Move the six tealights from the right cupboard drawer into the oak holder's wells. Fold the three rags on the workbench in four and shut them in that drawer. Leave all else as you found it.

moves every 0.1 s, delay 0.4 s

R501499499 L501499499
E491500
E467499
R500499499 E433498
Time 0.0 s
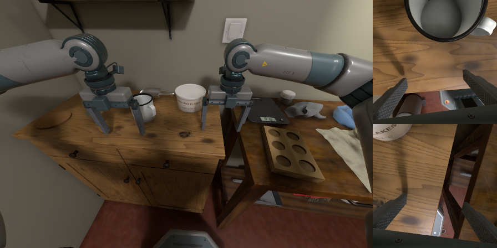C542 R534587342500600500600500495128e616532320 L442584333500600500600500495128e363531307 E503542

L500499499 E399497
E375496
E365496
E371496
E392497
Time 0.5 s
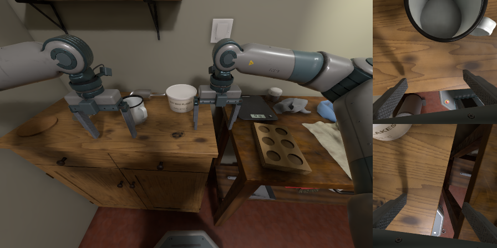C541 R522587345500600500600500506128e605532332 L431584326500600500600500506128e355531291 E497541

E426498
hold
hold
hold
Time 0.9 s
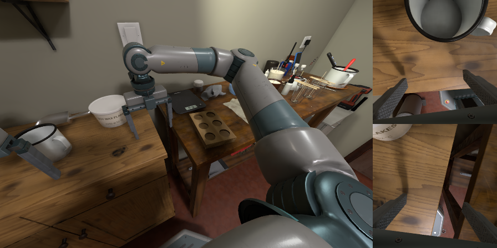C540 R460588340500600500583500556128e538532371 L391584277500600500583500556128e344531208 E466541

hold
hold
hold
hold
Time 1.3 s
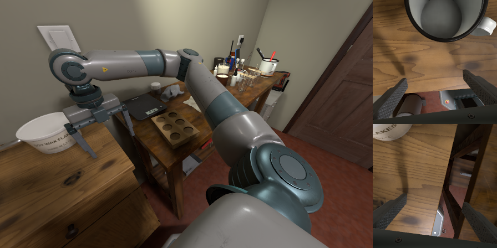C540 R434588326500600500566500575128e501532376 L383584248500600500566500575128e354531170 E452540

R501497500 L501497500
R501491500e500492500 L501490500e500492502
R501481500e500484500 L501481500e500483502
R501472500e499476500 L502472500e500475502
R502468499e499473500 L502468499e500472502
R501469499e499472500 L502468500e500472502
R501472500e499474500 L501471500e500474501
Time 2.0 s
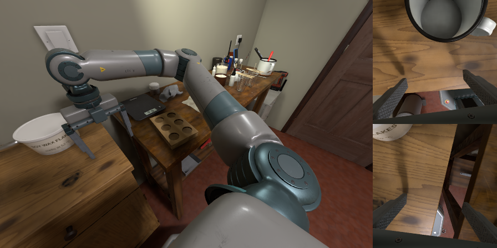C540 R433587326500600500566500575128e500532376 L383584247500600500566500575128e355531169 E451540

R501474500e499476500 L501474500e500476501
R501476500e499478500 L501476500e499477501
R501480500e499479501 L501480500e499479501
R501487500 L501487500e499484501
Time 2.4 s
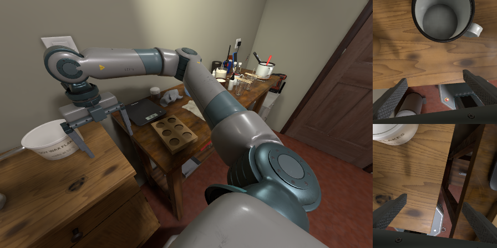C540 R433586326500600500566500575128e500532376 L383583247500600500566500575128e355531169 E451540

Le499493501
hold
hold
hold
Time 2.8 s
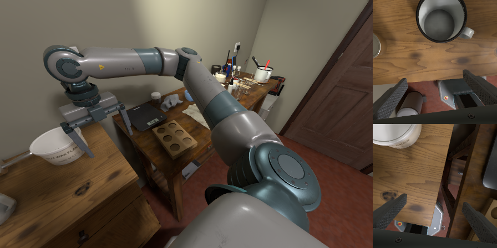C540 R433586326500600500566500575128e500532376 L383583247500600500566500575128e355531169 E451540

hold
R502499499
B497500500
B488500498
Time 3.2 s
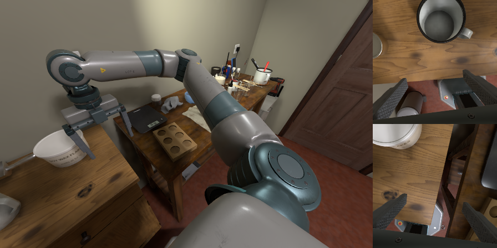C540 R433588326500600500566500575128e501532376 L383584247500600500566500575128e355531169 E451540

B474500496
B460500494
B448500492
B441501491
B437501490
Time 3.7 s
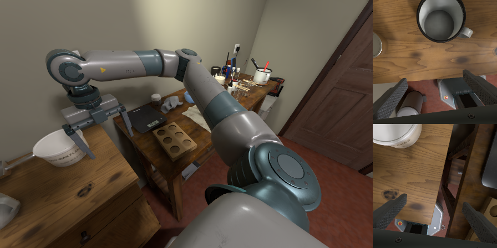C540 R434588325501600500566500575128e502532375 L383585247501600500566500575128e356531168 E451540

B439501490
B443500491
B452500493
B463500494
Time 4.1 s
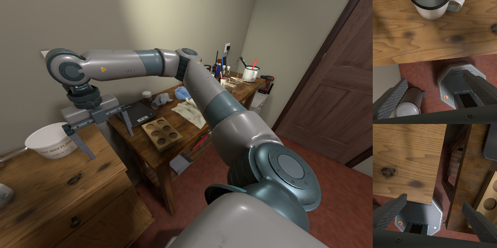C540 R434588325500600500566500575128e501532376 L383584247500600500566500575128e355531168 E451540

B477500496
hold
hold
hold
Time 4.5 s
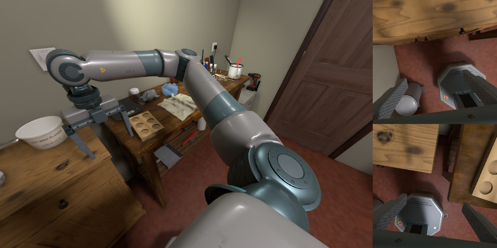C540 R433588326500600500566500575128e500533377 L383584248500600500566500575128e354531170 E451540

hold
hold
hold
hold
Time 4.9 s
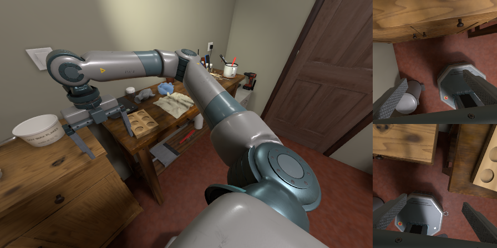C540 R433588326500600500566500575128e500533376 L382584248500600500566500575128e354532170 E451540

hold
hold
hold
hold
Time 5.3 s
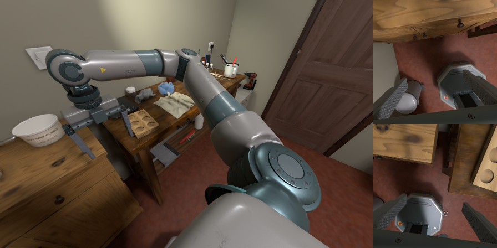C540 R433588325500600500566500575128e500532376 L383584247500600500566500575128e355531169 E451540

E503500
E520501
E550501
E585502
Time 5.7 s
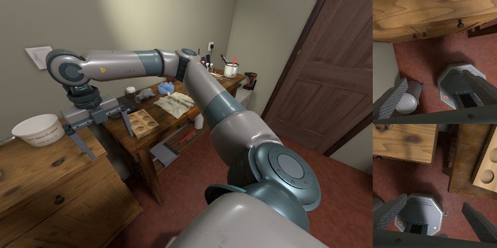C540 R433588326500600500566500575128e501532376 L383584247500600500566500575128e355531169 E451540

E611503
E621504
E613504
E588503
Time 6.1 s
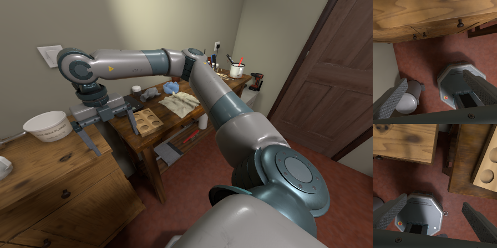C540 R440588330500600500571500570128e511532376 L385584256500600500571500570128e351531179 E455540

hold
hold
hold
hold
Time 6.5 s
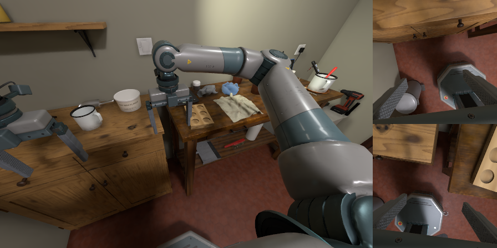C541 R493588347500600500595500530128e576532355 L409584306500600500595500530128e344531253 E482541

hold
hold
hold
R481507499504500501490 L486499495
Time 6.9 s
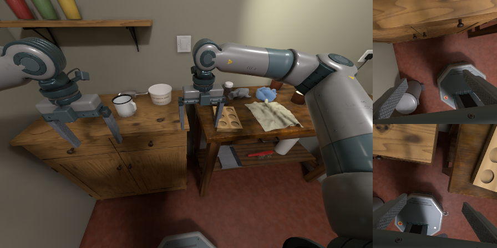C541 R514587346500600500599500513128e598532339 L424584321500600500599500513128e351531281 E493541

R462515499508500501481 L472499490
R446521498512500501500 L460498486
R440522498513500501490 L456498485
R440522498513500502500 L456498485
R442523498513500503490e442503510 L457498486
R442522498513500503500e441505508 L457498486
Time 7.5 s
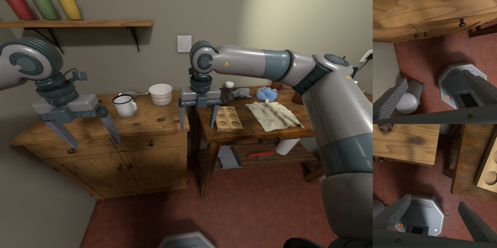C541 R509590346499600503599500512109e593532341 L421584320500600500599500512128e348532278 E493541

R442522498513500502491e440506506 L457498486
R442521498513500502500 L457498485
R443522499513499502490 L457498485
R446523500513499503500 L458498486
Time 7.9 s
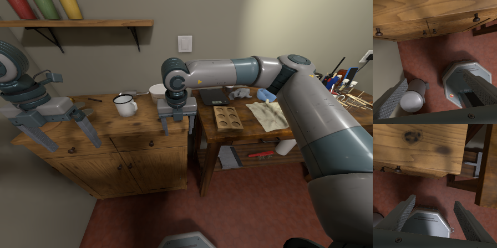C541 R489597346498598518599499512089e575534346 L406583316501600500599499512128e342536264 E493541

R451525502513499503500 L460497487
R463529507509500502500 L472498490
R475534512
R487539517
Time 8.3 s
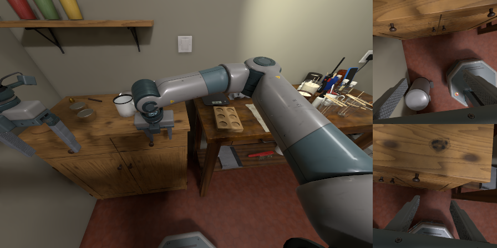C541 R470605346497595532599499512070e553536347 L391584311501600500599499512128e337540250 E493541

R494539518
R498528514
R499514507
hold
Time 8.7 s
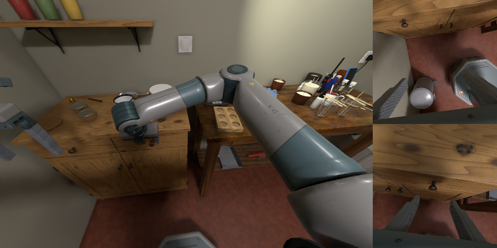C541 R455615348495590543599499512070e539542346 L381583308501600500599499512128e336543242 E493541

hold
hold
hold
hold
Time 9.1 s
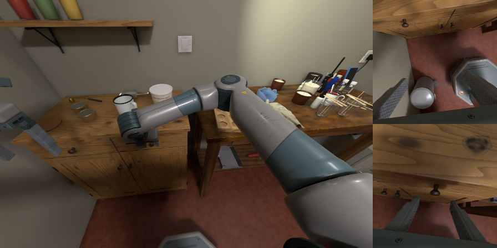C541 R453626353495590543599500512070e537549346 L380583308500600500599500512128e335543241 E493541

L501498499
R502498498 L502497499
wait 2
R502498499
hold
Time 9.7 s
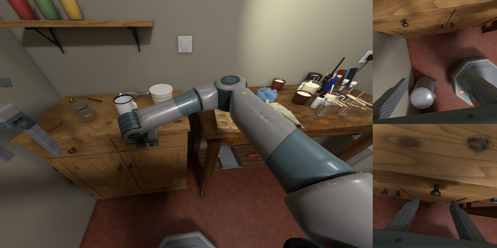C541 R453626353495590543599500512070e537549346 L380583308500600500599500512128e335543241 E493541

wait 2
R500507505500500500495
R499514511501500500490
R498520516
R498521518500500500495
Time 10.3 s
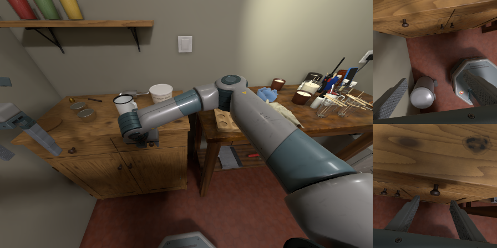C541 R454626353495590543599500512070e538548346 L381583308500600500599500512128e335543242 E493541

R498522518
R499520517
R500514511
R500507505501500501500
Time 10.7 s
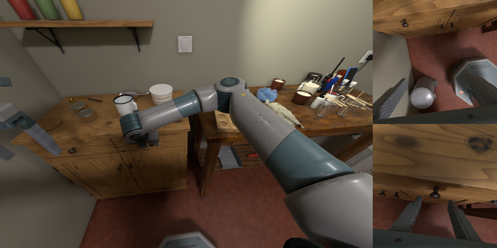C541 R453630356495590543599500512060e537551346 L381583308500600500599500512128e335543242 E493541

hold
R501499500501500501460
R501499500500500500460
R501499499500500500460
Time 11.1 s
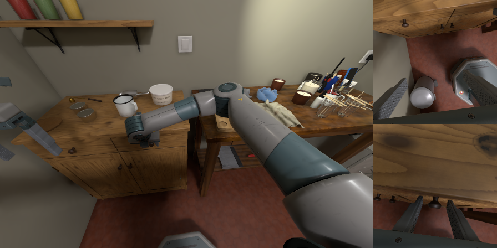C541 R452637361495590543599500512055e537555346 L381583308500600500599500512128e335543242 E493541

R501499499500500500490
R501499499500500500490
R501499499500500500490
hold
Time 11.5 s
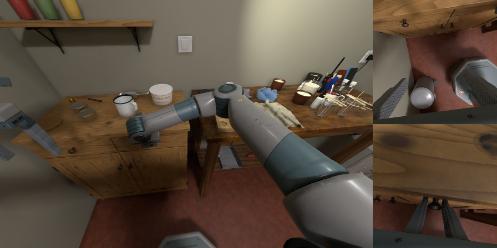C541 R452637362494590543599500512028e537556346 L381583308500600500599500512128e335543242 E493541

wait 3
R502499494
R502499489
R503499484
R503499479
R504499472
R505499468
R505499466
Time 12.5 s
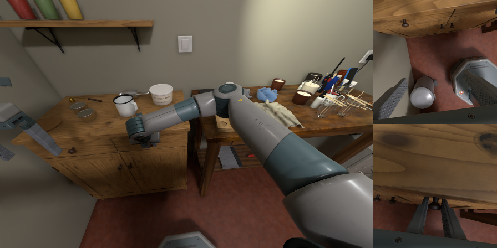C541 R452637361494590544599500512028e538556346 L381583307500600500599500512128e336543241 E493541

R505499466
R505499466
R505499465
R506499464
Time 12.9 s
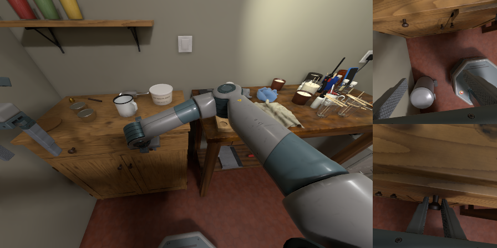C541 R453637354494590544599500512028e537556346 L381583307500600500599500512128e335543241 E493541

R506499464
R506499465
R506500465
R506500466
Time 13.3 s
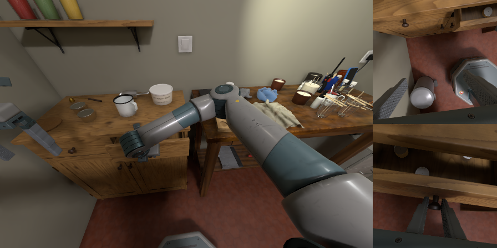C541 R455637343494590544599501512028e534556345 L381583308500600500599500512128e336543242 E493541

R505500468
R505500472
R505500476
R504500480
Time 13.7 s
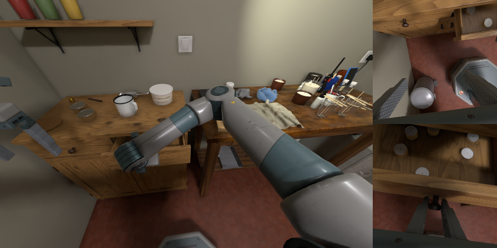C541 R456637331494590544599501512028e531557344 L381583308500600500599500512128e336543242 E493541

R504500483
hold
R503500494
hold
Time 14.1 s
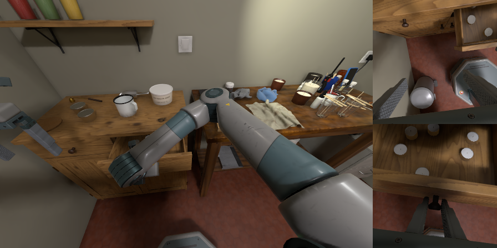C541 R457637322494590544599501512028e526558343 L381583308500600500599500512128e336543242 E493541

hold
hold
R503500491
R504500482
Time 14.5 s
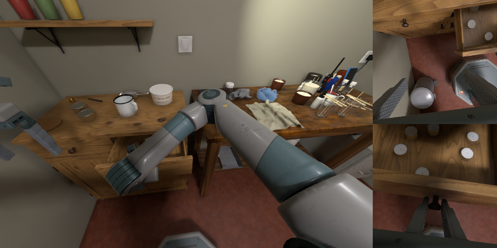C541 R458637318494590544599501512028e524559342 L381583308500600500599500512128e336543242 E493541

R505500475
R505500473
R505500473
R505500474
R505500474
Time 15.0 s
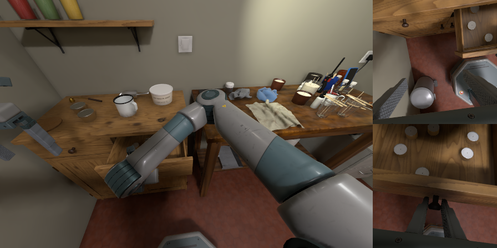C541 R458637315494590544599501512028e523559342 L381583308500600500599500512128e336543242 E493541

R505500475
R505500477
R505500480e486498493
R504500482e486491494
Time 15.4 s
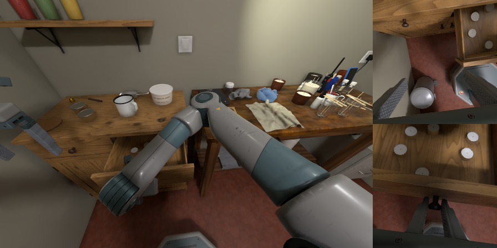C541 R459637307494590544599501512028e518561340 L381583308500600500599500512128e336543242 E493541

R504500484e486487494
R504500489
hold
hold
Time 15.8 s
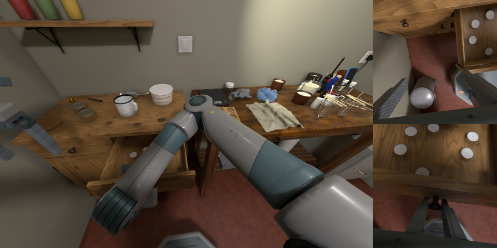C541 R460637299494590544599501512028e513562337 L381583308500600500599500512128e336543242 E493541

hold
R503500499500499499532
hold
hold
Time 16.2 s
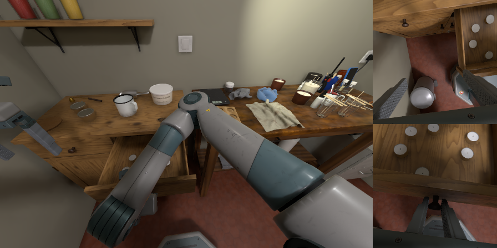C541 R460637295494590544599501512028e509558336 L381582308500600500599500512128e336543242 E493541

hold
R500497499
R500483498498500500500
R501468496496500500500
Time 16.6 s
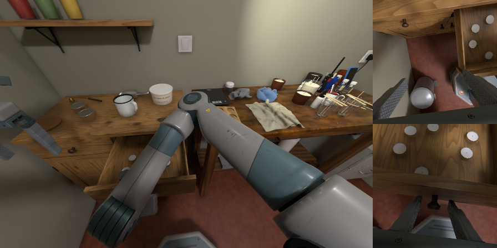C541 R461637295494590544599500512060e509558335 L381582308500600500599500512128e336543242 E493541

R501456496495500500500e509458505
R502452496495500499500e509450503
R502452498495500499500e512454503 Le500498500
R504456501494500499503
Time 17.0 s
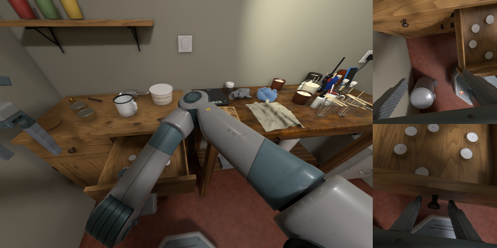C541 R461634295495590543599500513060e509557336 L381582308500600500599500512128e336543242 E493541

R507462511492500499500
R511470520491500499503 L502499499
R514477529489500499500
R516481534489500499504
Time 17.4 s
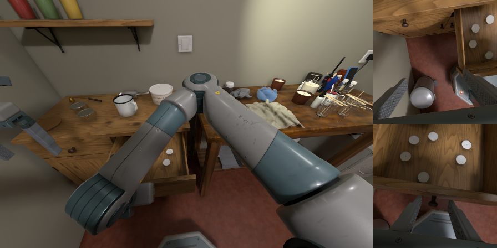C541 R461619294495593537599500513062e512543337 L381582308500600500599500512128e336543242 E493541

R516484537489500499500
R516486538489500499500
R515491538490500499500
R515497539491500499500
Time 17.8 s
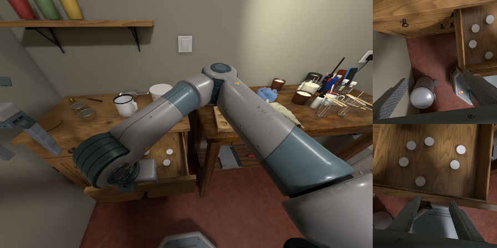C541 R464610300496596528599500513066e524538342 L381583308500600500599500512128e336543242 E493541

R514502539492500499500
R514505539492500499500
R514506539492500499500
R513506537493500499500
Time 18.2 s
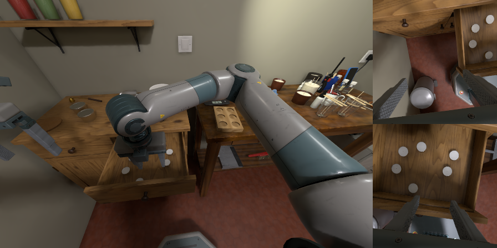C541 R469605314498599513599500513070e542540346 L381583308500600500599500512128e335543242 E493541

R510504526495500499500
hold
hold
hold
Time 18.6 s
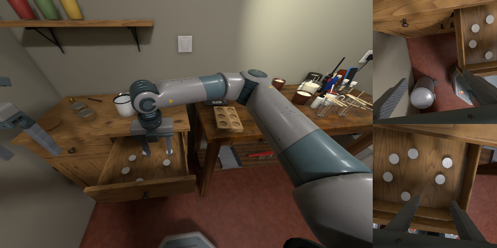C541 R473607328499600503599500513070e554545348 L381583307500600500599500512128e335543241 E493541

hold
hold
R501518503500501500496
R500536507500501500492
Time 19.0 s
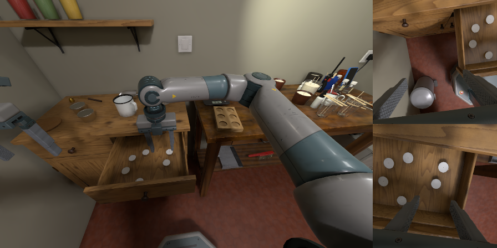C541 R475608332500600500599500513070e558547348 L381583307500600500599500512128e335543241 E493541

R500551510
R500554511501500500496
R501555510
R501552509
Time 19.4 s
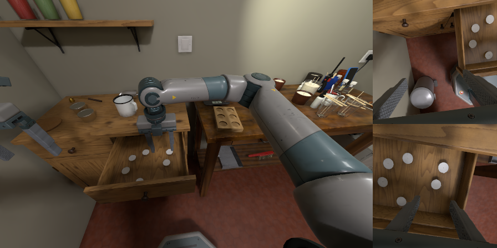C541 R475611333500600500599500512062e558547349 L381583307500600500599500512128e335543242 E493541

R501537506
hold
hold
hold
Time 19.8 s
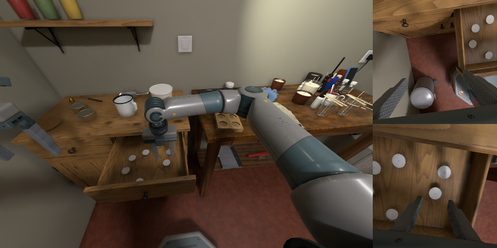C541 R475629337501600500599499512058e559559348 L381583307500600500599500512128e335543241 E493541

hold
R501507499500500501497
R501516499
R501523499
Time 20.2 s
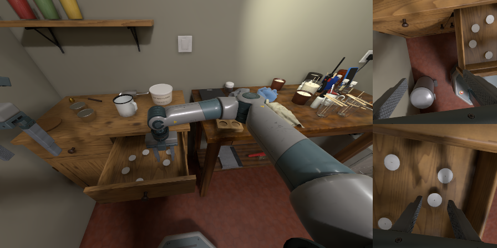C541 R475636338500600501599500512058e559565348 L381583307500600500599500512128e335543241 E493541

R501523499
R500516499
hold
hold
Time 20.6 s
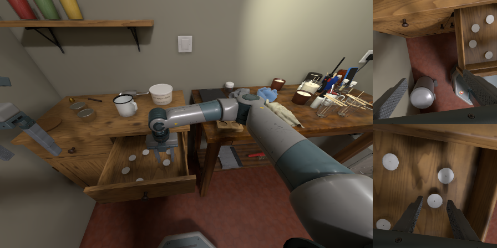C541 R475639338500600500599500512055e559566348 L381583307500600500599500512128e335543241 E493541

R501499499499500500497
hold
R501499499500500500497
hold
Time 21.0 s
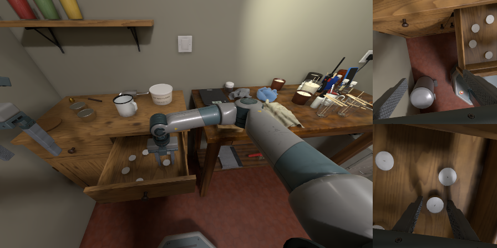C541 R475645338500600500599500512055e559570347 L381583307500600500599500512128e335543241 E493541

R501499499500500500497
R501499499
R501499499500500500497
hold
